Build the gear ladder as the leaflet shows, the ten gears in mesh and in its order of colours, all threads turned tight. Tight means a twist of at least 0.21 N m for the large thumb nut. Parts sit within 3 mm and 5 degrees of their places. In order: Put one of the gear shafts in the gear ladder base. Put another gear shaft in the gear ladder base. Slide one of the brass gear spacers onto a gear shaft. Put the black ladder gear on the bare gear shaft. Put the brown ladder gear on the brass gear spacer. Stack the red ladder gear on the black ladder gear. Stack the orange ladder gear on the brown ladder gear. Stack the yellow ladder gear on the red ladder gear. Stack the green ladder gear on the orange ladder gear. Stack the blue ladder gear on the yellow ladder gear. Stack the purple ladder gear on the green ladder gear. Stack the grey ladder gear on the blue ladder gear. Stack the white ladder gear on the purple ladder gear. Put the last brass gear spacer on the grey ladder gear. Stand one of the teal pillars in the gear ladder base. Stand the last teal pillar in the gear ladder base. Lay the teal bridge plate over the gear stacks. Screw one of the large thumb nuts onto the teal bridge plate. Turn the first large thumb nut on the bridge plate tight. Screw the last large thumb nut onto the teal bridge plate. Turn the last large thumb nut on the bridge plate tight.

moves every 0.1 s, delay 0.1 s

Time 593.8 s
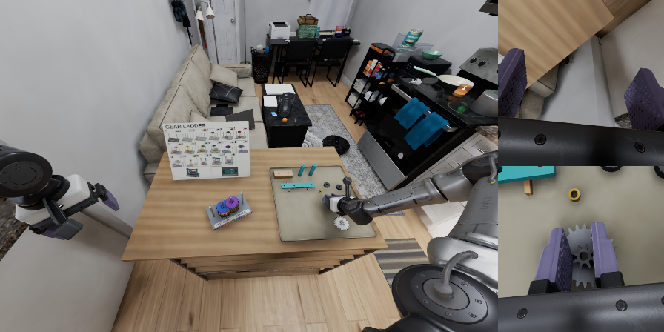C550 R597670349492571570599500511021e643568304 L410593293500600500423500436094e394558214 E460550

R448489491500497500500
R447489491500496500500
R446490491500496500500
R446490491501497500500
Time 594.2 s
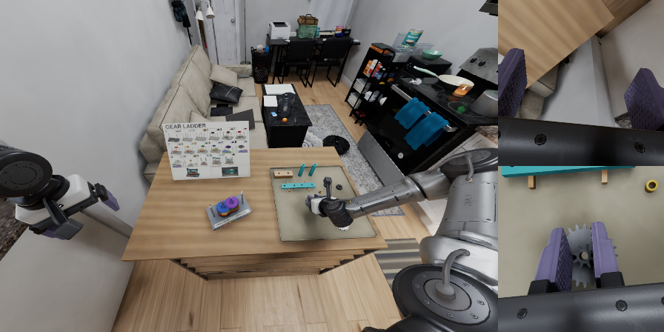C550 R574665345489571570599500516021e638574309 L410593293500600500423500436094e394558214 E460550

R447489491501497500500
R447489491500497500500e472520522
R447489491500497501500e466519523
R447489491500497501500
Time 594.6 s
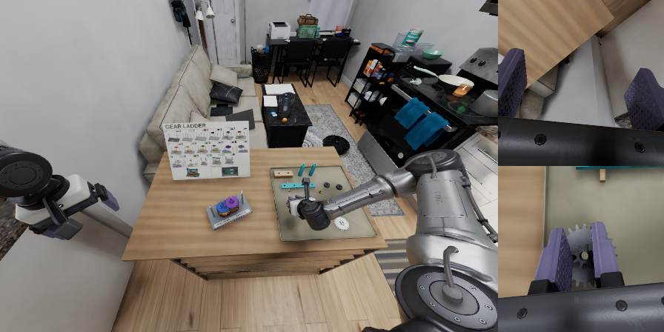C550 R550660341486571569598500521021e628583318 L410593293500600500423500436094e394558214 E460550

R447490490500497500500
R447489490500497500500
R447489491500497500500
R447489491500496500500
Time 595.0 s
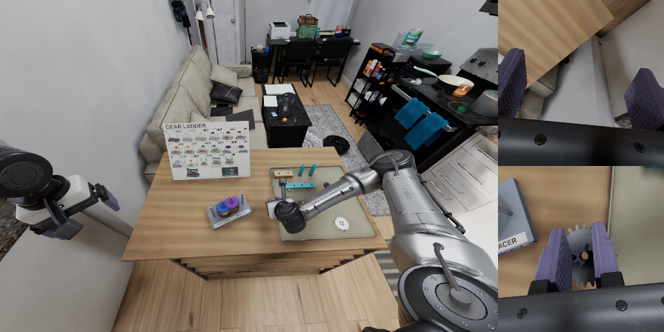C550 R527656337482571569597500525021e610592327 L410593293500600500423500436094e394558214 E460550

R447489491500496500500e450512514
R447490491500497500500e448510512
R447489491500497500500e448508509
R448489490500497500500
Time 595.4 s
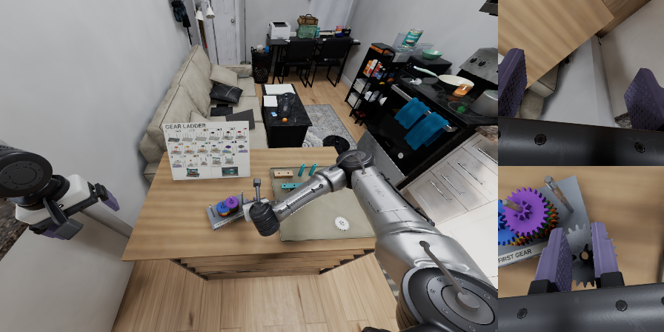C550 R504651333479571568595500530021e589598334 L410593293500600500423500436094e394558214 E460550

R451490491500497501500
R457491492500497501500
R469493494500498500500
R481496497
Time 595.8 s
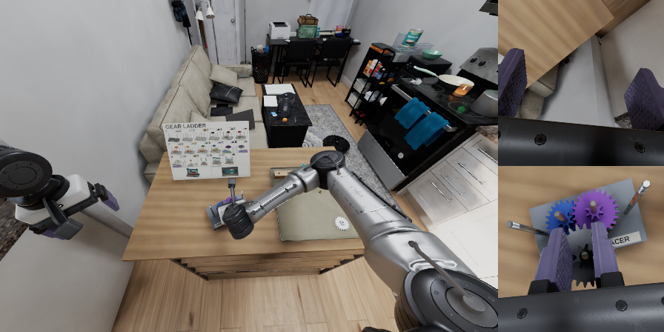C550 R484646329476571567594500534021e568601335 L410593293500600500423500436094e394558214 E460550

R492499499
hold
R500500500
hold
R499500501
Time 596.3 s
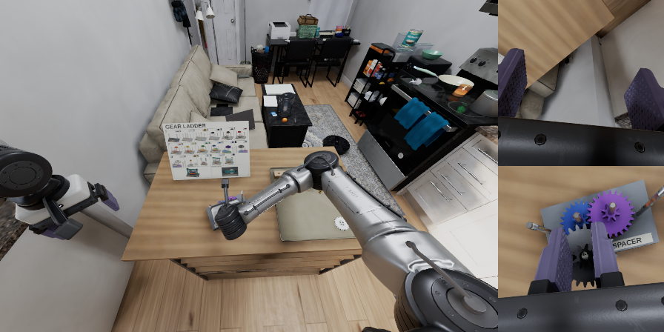C550 R480646329476571567594500534021e563601335 L410593293500600500423500436094e394558214 E460550

R496499508
R492499516
R489501522
R488502523
